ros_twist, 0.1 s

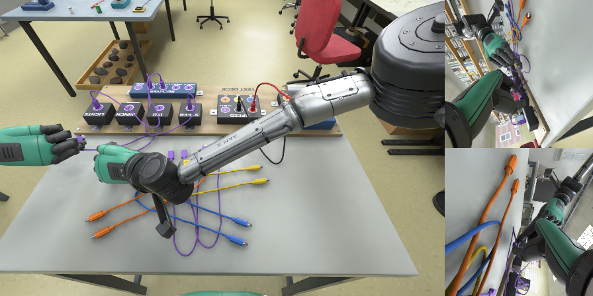R 438 221 27, 80 20 -56, -21 98 6, 0, tips 15 36 125, 16 54 126, 7 45 63, -10 43 56, -22 42 51. L 462 337 57, 82 -15 -55, 17 99 -3, 3, tips 16 -34 125, 16 -59 126, 6 -45 63, -10 -43 56, -22 -42 51. Base. Head 0 40. Camera 162 0 400, 64 0 -77, 0 -100 0

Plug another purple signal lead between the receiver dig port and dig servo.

right_twist: {linear: {x: -0.020, y: -0.019, z: -0.035}, angular: {x: 0.00, y: 0.00, z: 0.00}}
right_gripper: {position: 0.000}
right_thumb: {thumb_x: 0.000, thumb_y: 0.000, thumb_z: 0.000}
right_index: {index_x: 0.000, index_y: 0.000, index_z: 0.000}
right_middle: {middle_x: 0.000, middle_y: 0.000, middle_z: 0.000}
right_ring: {ring_x: 0.000, ring_y: 0.000, ring_z: 0.000}
right_little: {little_x: 0.000, little_y: 0.000, little_z: 0.000}
left_twist: {linear: {x: 0.000, y: 0.000, z: 0.000}, angular: {x: 0.00, y: 0.00, z: 0.00}}
left_gripper: {position: 0.000}
left_thumb: {thumb_x: 0.000, thumb_y: 0.000, thumb_z: 0.000}
left_index: {index_x: 0.000, index_y: 0.000, index_z: 0.000}
left_middle: {middle_x: 0.000, middle_y: 0.000, middle_z: 0.000}
left_ring: {ring_x: 0.000, ring_y: 0.000, ring_z: 0.000}
left_little: {little_x: 0.000, little_y: 0.000, little_z: 0.000}
cmd_vel: {linear: {x: 0.000, y: 0.000}, angular: {z: 0.00}}
head: {pan: 0.00, tilt: 0.00}
